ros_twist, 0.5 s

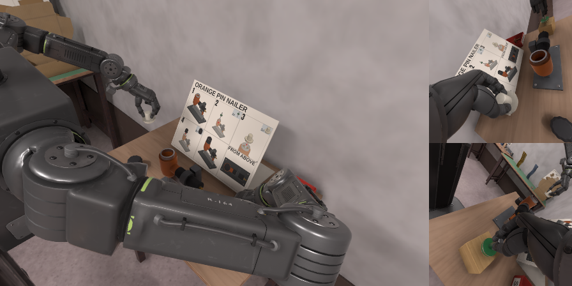R 435 -214 126, 0 0 -100, -26 97 0, 4, tips 13 31 105, 20 43 106, 5 50 106, -8 34 49, -18 34 45. L 471 276 229, -1 0 -100, -71 70 1, 18, tips 14 -23 104, 20 -52 105, 6 -54 105, -8 -36 47, -19 -35 42. Base. Camera 32 -501 795, 55 55 -63, 71 -70 1

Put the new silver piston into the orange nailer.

right_twist: {linear: {x: 0.000, y: 0.000, z: 0.112}, angular: {x: 0.00, y: 0.00, z: 0.00}}
right_gripper: {position: 0.000}
right_thumb: {thumb_x: 0.000, thumb_y: 0.000, thumb_z: 0.000}
right_index: {index_x: 0.000, index_y: 0.000, index_z: 0.000}
right_middle: {middle_x: 0.000, middle_y: 0.000, middle_z: 0.000}
right_ring: {ring_x: -0.002, ring_y: 0.001, ring_z: -0.002}
right_little: {little_x: 0.000, little_y: 0.000, little_z: 0.000}
left_twist: {linear: {x: 0.000, y: 0.000, z: 0.000}, angular: {x: 0.00, y: 0.00, z: 0.00}}
left_gripper: {position: 0.003}
left_thumb: {thumb_x: -0.001, thumb_y: 0.002, thumb_z: 0.000}
left_index: {index_x: 0.000, index_y: -0.002, index_z: 0.001}
left_middle: {middle_x: 0.000, middle_y: 0.000, middle_z: 0.000}
left_ring: {ring_x: 0.000, ring_y: 0.000, ring_z: 0.005}
left_little: {little_x: 0.001, little_y: 0.001, little_z: 0.002}
cmd_vel: {linear: {x: 0.000, y: 0.000}, angular: {z: 0.000}}
